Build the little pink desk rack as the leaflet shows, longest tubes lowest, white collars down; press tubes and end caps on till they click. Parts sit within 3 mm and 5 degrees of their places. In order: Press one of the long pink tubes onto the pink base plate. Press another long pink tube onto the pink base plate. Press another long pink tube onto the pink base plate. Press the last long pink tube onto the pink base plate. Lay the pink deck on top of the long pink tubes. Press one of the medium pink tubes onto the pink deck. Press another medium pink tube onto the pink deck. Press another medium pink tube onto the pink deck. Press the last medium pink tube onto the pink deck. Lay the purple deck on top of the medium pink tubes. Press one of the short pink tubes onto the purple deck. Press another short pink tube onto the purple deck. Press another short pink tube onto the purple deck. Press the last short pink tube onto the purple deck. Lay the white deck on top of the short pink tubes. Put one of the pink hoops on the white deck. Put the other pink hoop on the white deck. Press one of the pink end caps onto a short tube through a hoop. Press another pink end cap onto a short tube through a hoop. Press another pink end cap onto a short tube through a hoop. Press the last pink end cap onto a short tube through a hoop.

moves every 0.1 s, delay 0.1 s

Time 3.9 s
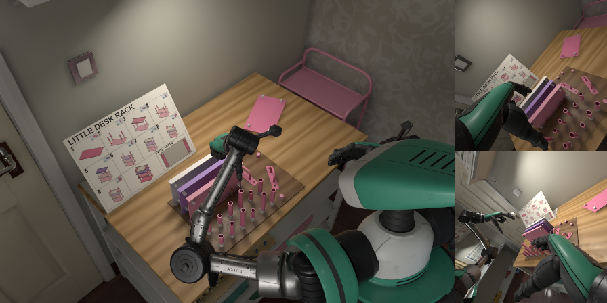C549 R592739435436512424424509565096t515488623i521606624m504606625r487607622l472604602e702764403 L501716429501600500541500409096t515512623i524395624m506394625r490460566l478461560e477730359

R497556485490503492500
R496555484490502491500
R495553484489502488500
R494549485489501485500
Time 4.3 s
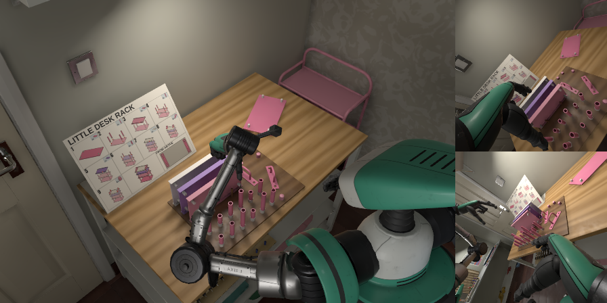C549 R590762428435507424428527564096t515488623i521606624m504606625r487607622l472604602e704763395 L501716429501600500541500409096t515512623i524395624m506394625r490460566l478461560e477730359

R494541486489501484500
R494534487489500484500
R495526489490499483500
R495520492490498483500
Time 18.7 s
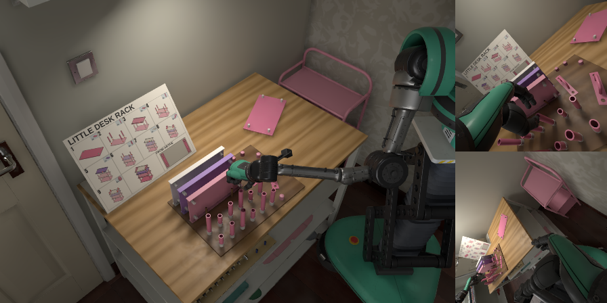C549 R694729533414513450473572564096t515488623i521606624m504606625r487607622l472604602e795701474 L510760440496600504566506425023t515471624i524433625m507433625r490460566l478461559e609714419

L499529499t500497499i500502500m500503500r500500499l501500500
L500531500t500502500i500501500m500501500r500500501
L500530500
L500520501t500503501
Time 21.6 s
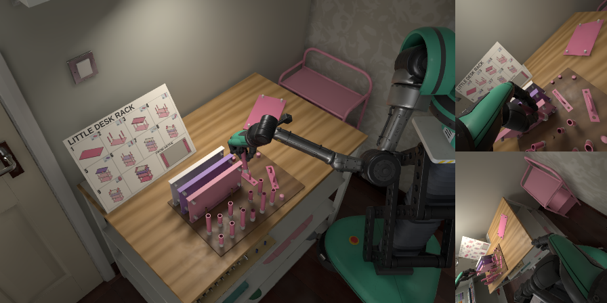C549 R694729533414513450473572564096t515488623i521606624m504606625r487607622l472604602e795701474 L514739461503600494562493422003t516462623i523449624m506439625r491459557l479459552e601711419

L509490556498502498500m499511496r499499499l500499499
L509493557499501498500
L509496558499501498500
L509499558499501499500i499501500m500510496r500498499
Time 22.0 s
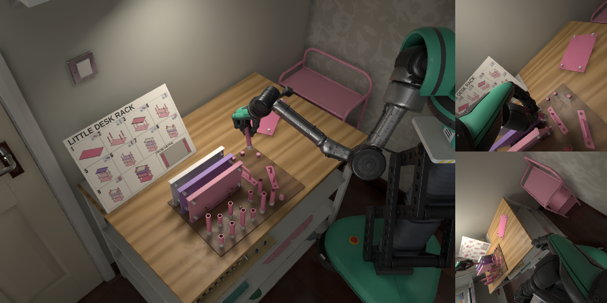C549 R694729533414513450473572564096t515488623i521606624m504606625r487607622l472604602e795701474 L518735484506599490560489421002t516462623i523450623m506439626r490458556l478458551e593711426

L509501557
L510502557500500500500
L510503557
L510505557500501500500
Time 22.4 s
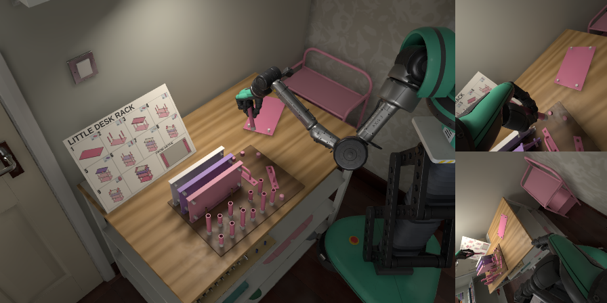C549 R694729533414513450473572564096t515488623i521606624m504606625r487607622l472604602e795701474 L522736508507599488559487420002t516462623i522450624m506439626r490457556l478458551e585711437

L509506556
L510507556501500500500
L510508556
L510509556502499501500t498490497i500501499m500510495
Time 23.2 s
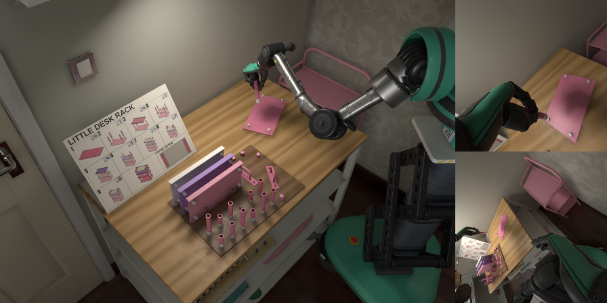C549 R694729533414513450473572564096t515488623i521606624m504606625r487607622l472604602e795701474 L530743554506599490560488421002t515463624i522451623m507440625r490457556l478458551e576709466

L512515555504499502500
L513517554504498502500
L514520553505498503500
L514524550507497504500
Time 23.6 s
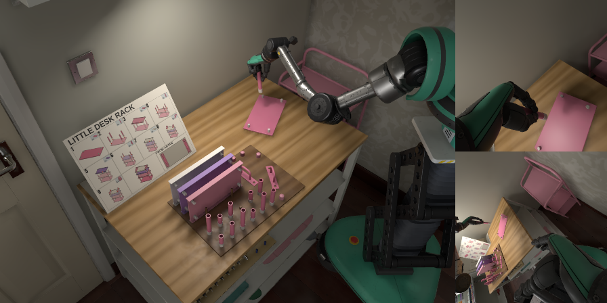C549 R694729533414513450473572564096t515488623i521606624m504606625r487607622l472604602e795701474 L534749576503600494562493422002t515463624i522451623m507440625r490457556l478458551e580708483

L513533541508496505500
L511539530508496505500
L507533516506498504500
L504521506
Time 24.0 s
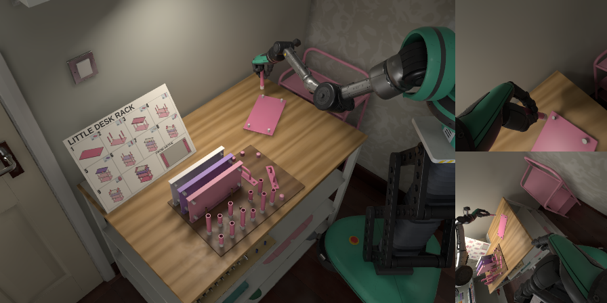C549 R694729533414513450473572564096t515488623i521606624m504606625r487607622l472604602e795701474 L538762591497600503566504425002t515463624i522451623m507440625r490457556l478458551e587709492

L501511500
L501506499
L500503499
hold
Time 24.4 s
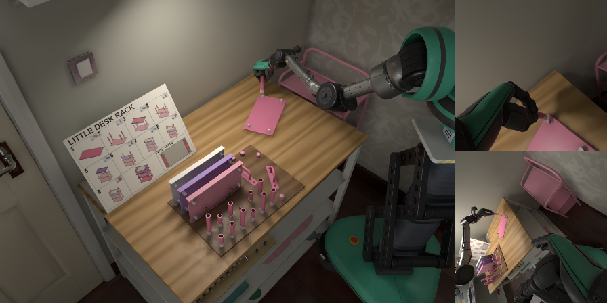C549 R694729533414513450473572564096t515488623i521606624m504606625r487607622l472604602e795701474 L538766592496600504566506425002t515463624i522451623m507440625r490457556l478458551e588710492

L500500500500499500500
hold
hold
L500500500
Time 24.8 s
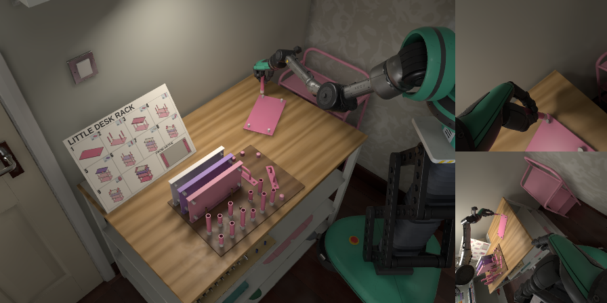C549 R694729533414512450473572564096t515488623i521606624m504606625r487607622l472604602e795701474 L538767592496600504567506426002t515463624i522451623m507440625r490457556l478458551e588710493

hold
L502501500498500501500
L504502500496500502500
L505503500494500502500
L505503500494500502500
L503504500
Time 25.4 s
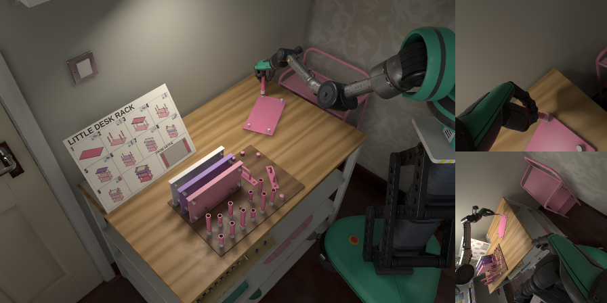C549 R694729533414512450473572564096t515488623i521606624m504606625r487607622l472604602e795701474 L540768592493600498567503425002t515463624i522451623m507440625r490457556l478458551e589709495

L501505500
L500508500
L500509500
L500507500
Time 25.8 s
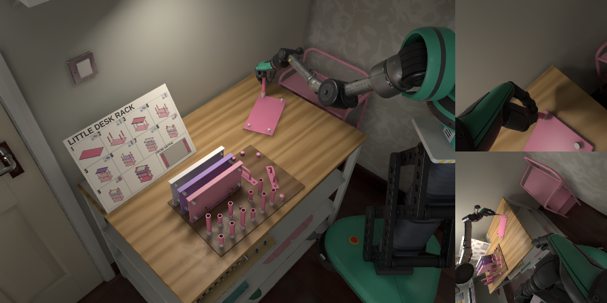C549 R694729533414513450473572564096t515488623i521606624m504606625r487607622l472604602e795701474 L540770592493600496567502425002t515463624i522451623m507440625r490457556l478458551e590709496

hold
hold
hold
L500500500
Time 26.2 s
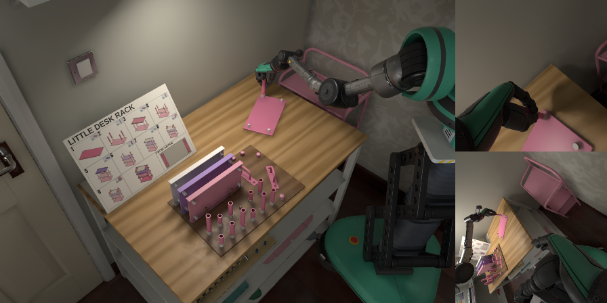C549 R694729533414512450473572564096t515488623i521606624m504606625r487607622l472604602e795701474 L540772592493600496567502425002t515463624i522451623m507440625r490457556l478458551e590709496

L500501500t498492497m499507497
Lt499497499m500503499
Lt500501500i500499500m500499500
L500500500t500501500i500498500
Lt500502500i500497500m500498500
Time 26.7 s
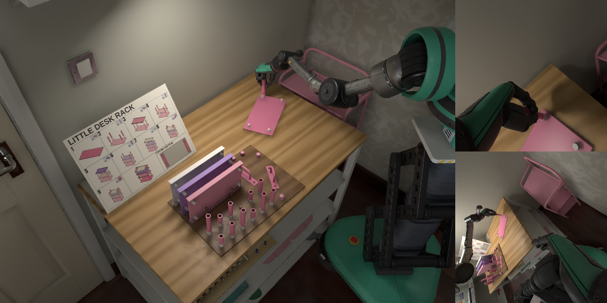C549 R694729533414512450473572564096t515488623i521606624m504606625r487607622l472604602e795701474 L540772592493600496567502425005t515464624i522451623m507438626r490457556l478458551e590709496

Lt500502500i500497501m500498500
Lt500506500i501492501m500495499r500501501l500501501
Lt500507500i501488502m500495499r500501502
Li501488502m500497500r500502506l501502505
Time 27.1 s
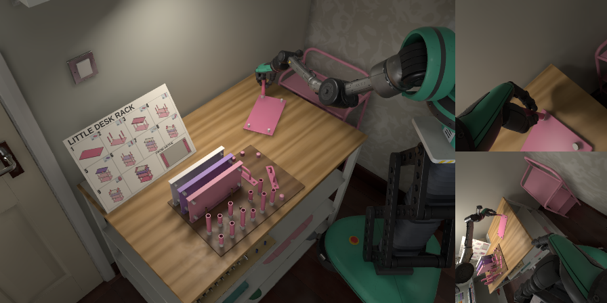C549 R694729533414512450473572564096t515488623i521606624m504606625r487607622l472604602e795701474 L540772592493600497567502425013t515468624i522445623m507434625r490457556l478459551e590709496

Li501492501r500501504l500501504
Lt500502500i501496500m500501500r500503504l501502504
L498500498502500499500i500498500r500501505l501502503
L497501497504500498500l501501503
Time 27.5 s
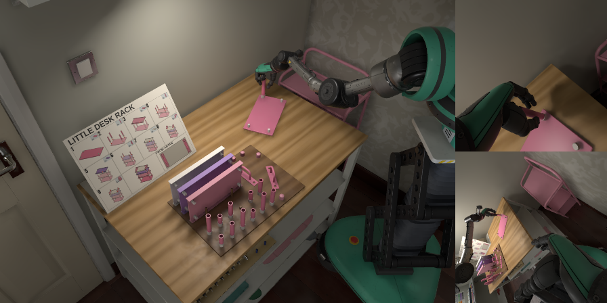C549 R694729533414512450473572564096t515488623i521606624m504606625r487607622l472604602e795701474 L540772592493600497567502425024t515473624i524435625m507433625r490460561l479461556e590709496

L496502496505501498500
L496502497505501498500
L497501498504500499500r500500501l500499501
L499500499
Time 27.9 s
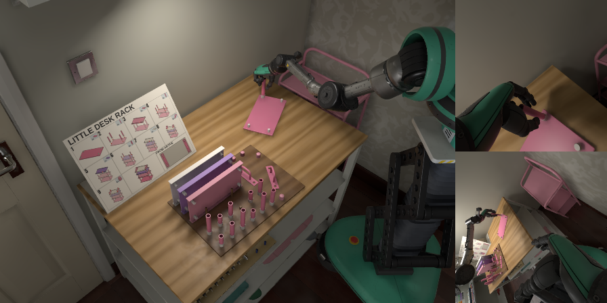C549 R694729533414513450473572564096t515488623i521606624m504606625r487607622l472604602e795701474 L539773591496600503566505425025t515473624i523434625m507433625r490460565l479461558e589711493

hold
hold
Lt500498500i500501500m500502500
Lt500496500i500504500m500505500
hold
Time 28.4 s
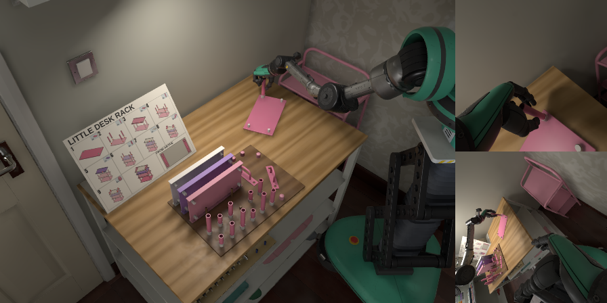C549 R694729533414512450473572564096t515488623i521606624m504606625r487607622l472604602e795701474 L539773591496600504566506425023t515472624i523434625m507434625r490460566l479461559e589711493

Lt500496500i500504500m500505500
Lt500497500i500504500m500505500
Lt500497500i500504500m500505500
Lt500497500i500504500m500505500
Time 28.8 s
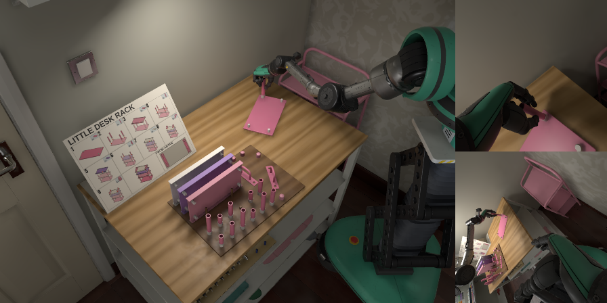C549 R694729533414512450473572564096t515488623i521606624m504606625r487607622l472604602e795701474 L539773591496600504566506425013t515468624i523439625m507440625r490460566l479461559e589711493

Lt500501500i500504500m499500500
Li500504500
Li500505500
Lt500499500i501500500m500501500
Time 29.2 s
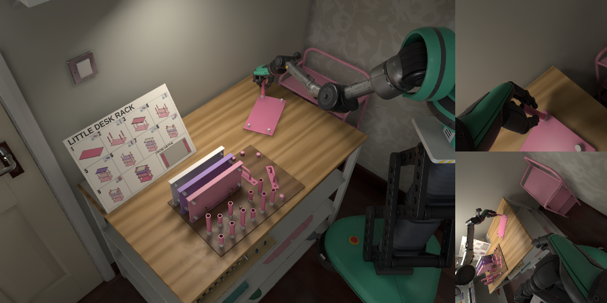C549 R694729533414512450473572564096t515488623i521606624m504606625r487607622l472604602e795701474 L539773591496600504566506425012t515469624i524444625m506441625r490460566l479461559e589711493

Lt501493499i500501499m500503499r500500499
Lt501492499i499501499m500504499r500500497l500500497
hold
Lt500494498i499503499m500505498r500500497
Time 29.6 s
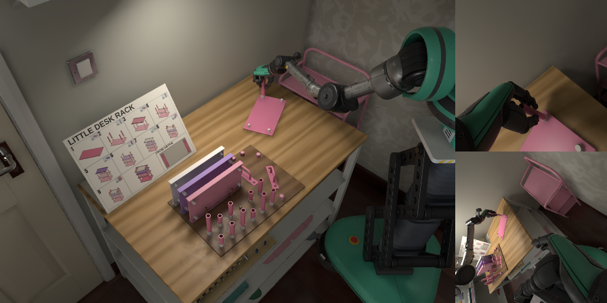C549 R694729533414512450473572564096t515488623i521606624m504606625r487607622l472604602e795701474 L539773591496600504566506425009t515467624i524444625m506442626r490460564l479461558e589711493

Lt500492497i499504498r500500497l501499498
Li499505498m500506497l501499498
L500501500t500489497i499505498m500507497r500500497l501499498
L500504500t501482494i499508497m500510495r500500497l500500498
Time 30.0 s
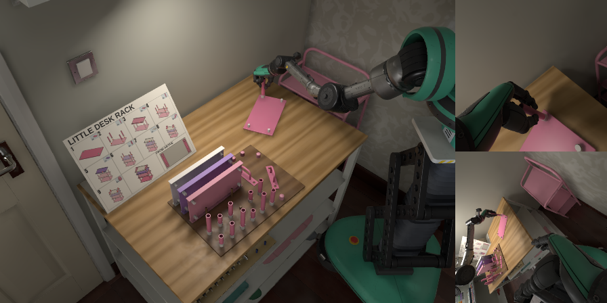C549 R694729533414512450473572564096t515488623i521606624m504606625r487607622l472604602e795701474 L539773591496600504566506425008t515467624i523445625m506443625r490460561l479460555e589711493

L501508500t502480493i499509497l500500498
L501512499t502479492m499511495r500499498l500500498
L501515499t502476490i497510496m499512494l500499498
L501515499t502475490m499513494r499499498
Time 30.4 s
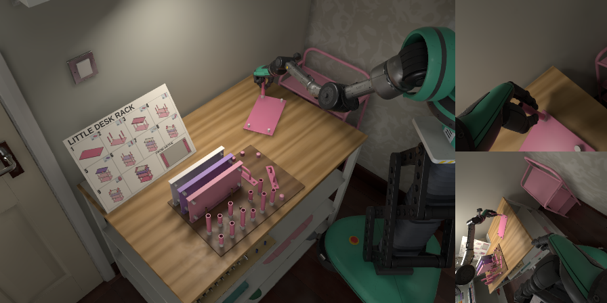C549 R695729533414512450473572564096t515488623i521606624m504606625r487607622l472604602e795701474 L539774591495600505566507425005t515465624i524446624m506443625r491460558l479460552e590710494

L500511499r499499499
L500503498l500499499
L500495498r500498499
L500494499
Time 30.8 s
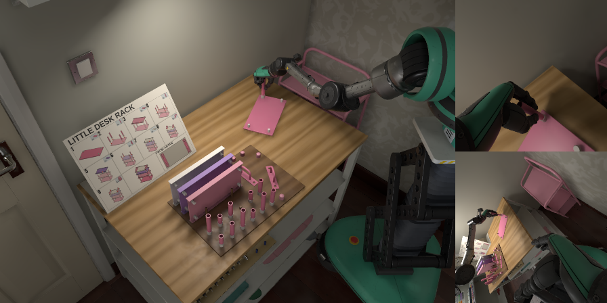C549 R694729533414512450473572564096t515488623i521606624m504606625r487607622l472604602e795701474 L539774591495600505566507425006t515465624i523446624m506443625r490459557l478458551e590711493

L499495500
hold
hold
L500497501
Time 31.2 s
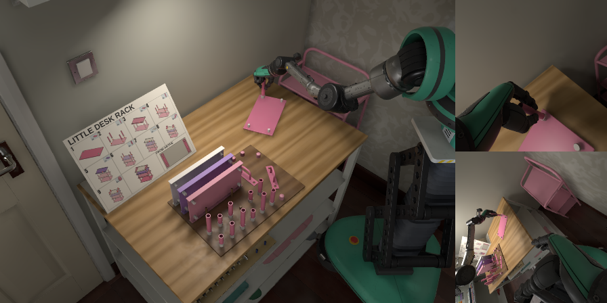C549 R694729533414512450473572564096t515488623i521606624m504606625r487607622l472604602e795701474 L539774590496600504566506425006t515465624i523446625m506443625r490457556l478458551e589711493

L500499500t501481493i499508497m499511495
L500499500t500493498i500503499m500504498
Lt500501500i500499500m500499500
Lt500501500i499498500m500498500
Lt500501500i500498500m500498500
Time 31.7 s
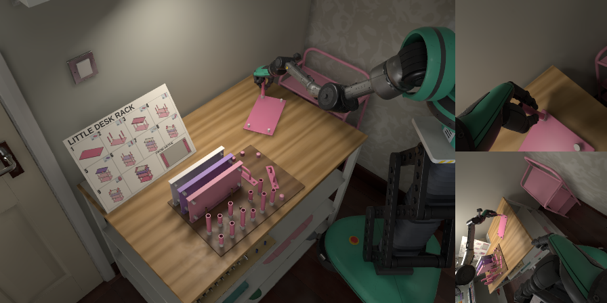C549 R694729533414513450473572564096t515488623i521606624m504606625r487607622l472604602e795701474 L539774591496600504566506425009t515467624i524445625m506442626r490457556l478458551e589711493

Lt500501500i500497500m500497500
Lt500505500i500493500m500494500r500501501l500501501
Lt500507500i500491501m500493500r500502504
Lt500505500m500495500r500501504l501502505
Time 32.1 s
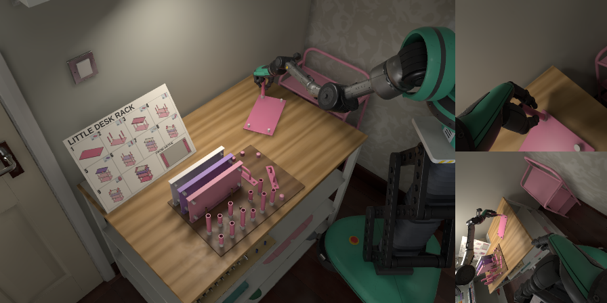C549 R694729533414512450473572564096t515488623i521606624m504606625r487607622l472604602e795701474 L539773591496600505566506425017t515470624i523440625m506437625r490458557l478458551e589711493

Lt500501500i500496500r500501507l500501503
L501497500t499500500i500498500m500499500l501501506
L501482500t500501500i500497500m500498500r500501505l500501504
L500465498500499500500r500500502l501501504
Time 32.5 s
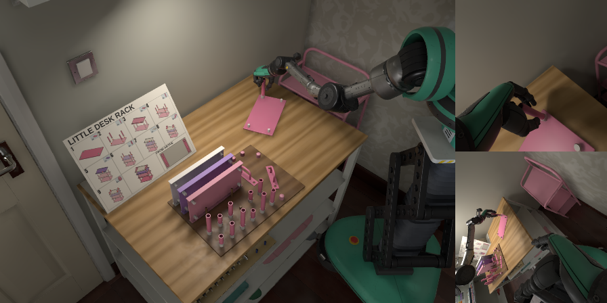C549 R694729533414512450473572564096t515488623i521606624m504606625r487607622l472604602e795701474 L539773591496600504566506425025t515474624i523434625m506433626r490459564l479460556e589711492

L497454492500496499500r500500502l500500502
L494455484500492498500t500501500
L489464468500489498500
L485476454500488498500
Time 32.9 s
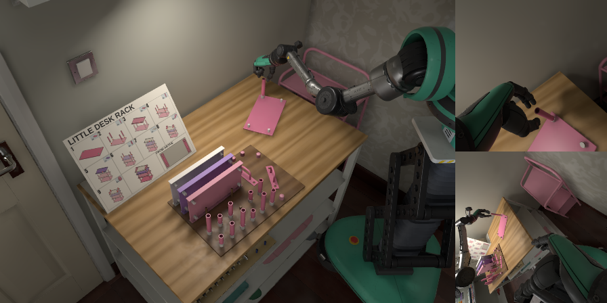C549 R694729533414512450473572564096t515488623i521606624m504606625r487607622l472604602e795701474 L537755586497600505572506431028t515475624i523431626m506432626r490460566l479461559e586712485

L482486445500489498500
L481491443500491498500
L481494442499492499500
L481495442499492499500
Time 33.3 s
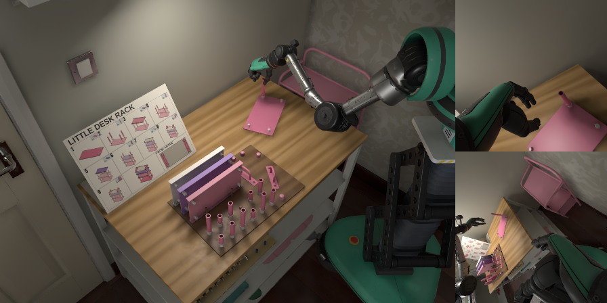C549 R694729533414512450473572564096t515488623i521606624m504606625r487607622l472604602e795701474 L531750565498600505581505442029t515475624i523431626m506431626r490460566l478461559e584715467

L482497442500492499500
L482498442500493499500
L482499442499493499500
L481498442499493500500e508498463
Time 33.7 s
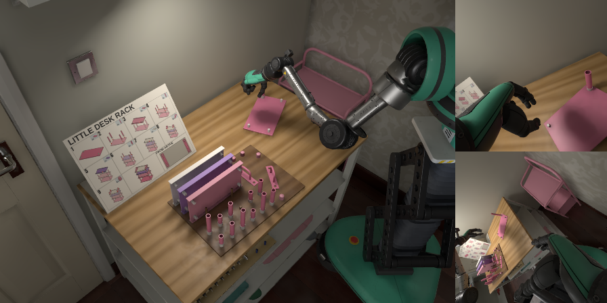C549 R694729533414512450473572564096t515488623i521606624m504606625r487607622l472604602e795701474 L524748542499600506587504450029t515475624i523431626m506431626r490460566l478461559e587717450

L482499442499493500500e509497464
L482499442499494500500
L482500443499494500500
L482500443500493500500
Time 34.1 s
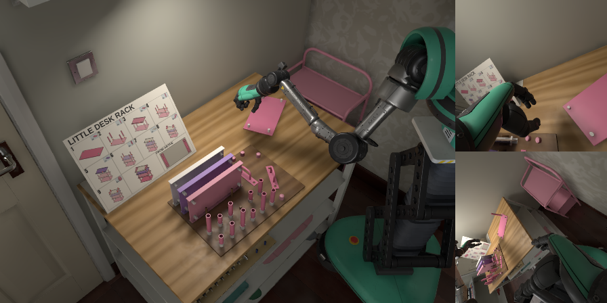C549 R694729533414512450473572564096t515488623i521606624m504606625r487607622l472604602e795701474 L516748518498600505591504459029t515475624i523431626m506431626r490460566l478461559e591715436

L483500443500493500500
L483500443499493500500
L482500444499493500500
L482501444499493500500e509491478
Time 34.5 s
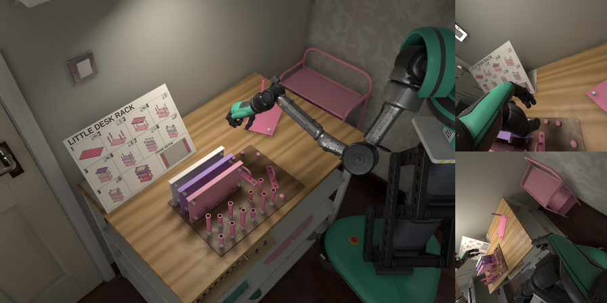C549 R694729533414512450473572564096t515488623i521606624m504606625r487607622l472604602e795701474 L509748495498600505595504468029t515475624i523431626m506431626r490460566l478461559e597714427

L482501443499493501500
L482501443499493501500
L482501443499493501500
L482501444499492501500
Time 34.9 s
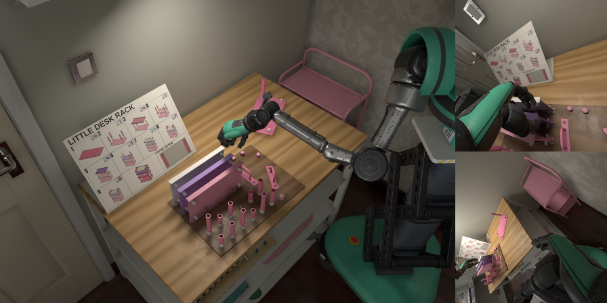C549 R694729533414513450473572564096t515488623i521606624m504606625r487607622l472604602e795701474 L502748471497600504597504477029t515475624i523431626m506431626r490460566l478461559e600710419

L482502444499491501500
L482502444499491500500
L481502444499491501500
L481502444499490501500
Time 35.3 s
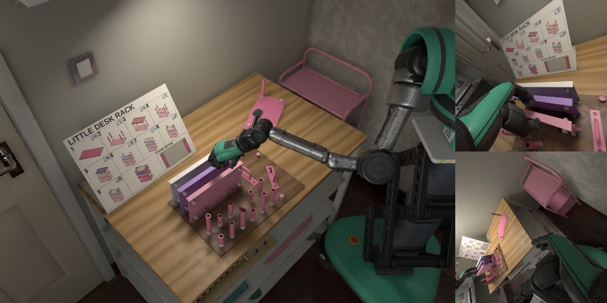C549 R694729533414512450473572564096t515488623i521606624m504606625r487607622l472604602e795701474 L495749448496600503599504489029t515475624i523431626m506431626r490460566l478461559e601707416

L481503445499488501500
L482505446498488501500
L482511448498490501500
L484515455498492501500
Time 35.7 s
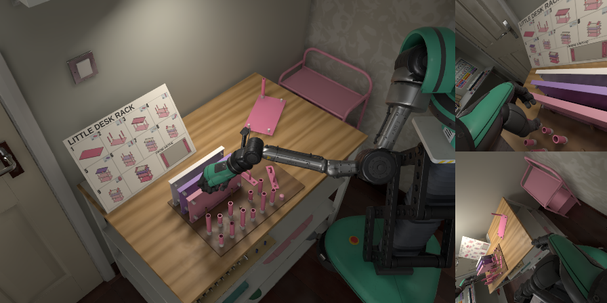C549 R694729533414512450473572564096t515488623i521606624m504606625r487607622l472604602e795701474 L487751425495600501600505505029t515475624i523431626m506431626r490460566l478461559e597704414

L490515472
L496512490
L500508500
L500503502500500501500
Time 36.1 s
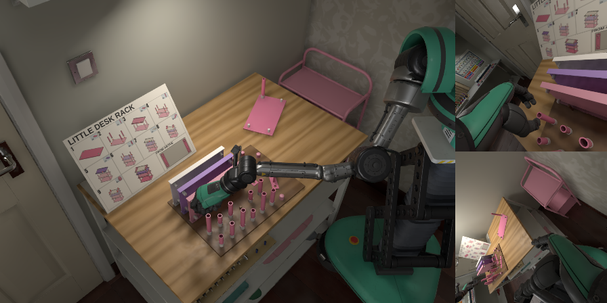C549 R694729533414513450473572564096t515488623i521606624m504606625r487607622l472604602e795701474 L484757415495600499599505510029t515475624i523431626m506431626r490460566l478461559e595704415

L500501500
hold
hold
hold
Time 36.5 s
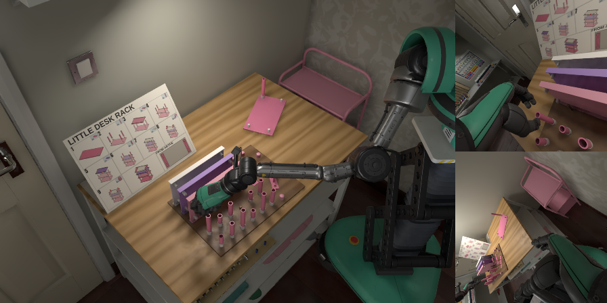C549 R694729533414513450473572564096t515488623i521606624m504606625r487607622l472604602e795701474 L484758415494600500599506510029t515475624i523431626m506431626r490460566l478461559e595704416

L500509498t500497500i500503500m500503500
L499519496t500496499i500503499m500502499r500500499
L499526497t500498500i500502500m500502500r500501500
L499528499t500497499i500502499m500502499r500500499
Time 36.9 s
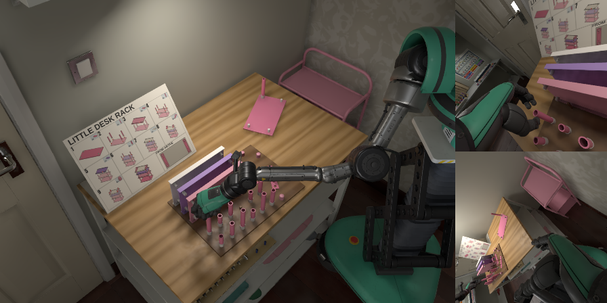C549 R694729533414512450473572564096t515488623i521606624m504606625r487607622l472604602e795701474 L483764414494600499599506510023t515472624i523434625m506434625r490460566l478461559e594705417

L499530500t501493499i500504499m500504499r500500498l501500498
L499529500t500497500i500503500m500503500r500499500l501500500
L500518501i500503501m500504501r500500501
Lt499499501i500502501m500503501
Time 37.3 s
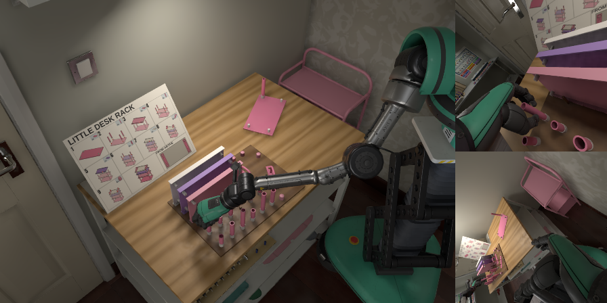C549 R694729533414513450473572564096t515488623i521606624m504606625r487607622l472604602e795701474 L483775414494600499599506510016t515468624i523437625m506437625r490459565l479461559e592707421

L500500500i500504500m500505500l500500501
Lt500497501i500506500m500505500
Lt500496500m500505500
Lt500501500i500505500m500500499
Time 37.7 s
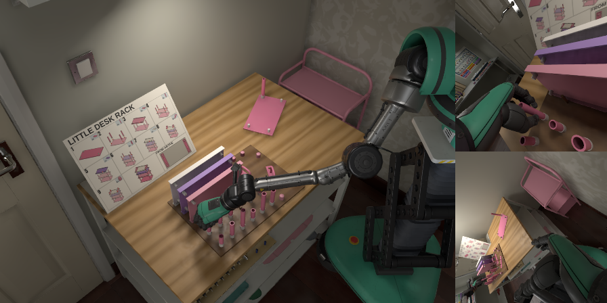C549 R694729533414512450473572564096t515488623i521606624m504606625r487607622l472604602e795701474 L483775414494600499599506510010t515467625i524442626m506442626r490460566l479461560e592707421

Lt500497499i500502499m500502499
Lt501491497i499504498m500504498r500500499l500500499
Lt502485496i499504498m500506498r500500497l500500497
L501496500t501487496
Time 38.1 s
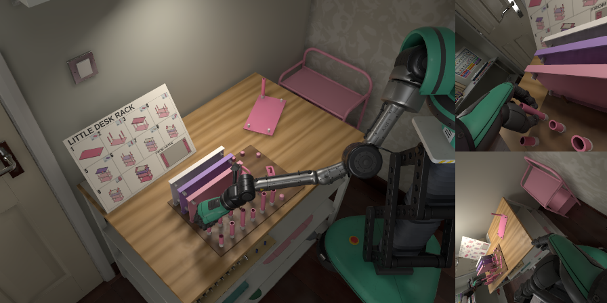C549 R694729533414513450473572564096t515488623i521606624m504606625r487607622l472604602e795701474 L483775414494600499599506510008t515466624i524443625m506443625r490460565l479461559e592707421

L501478501t501489497r500500497
L501457504500500499500i499505498r500500497l501499498
L503444510500499498500t501489497i499506498m499506497l501499498
L506442518500499497500t501488496m499507497r500500497l501499498
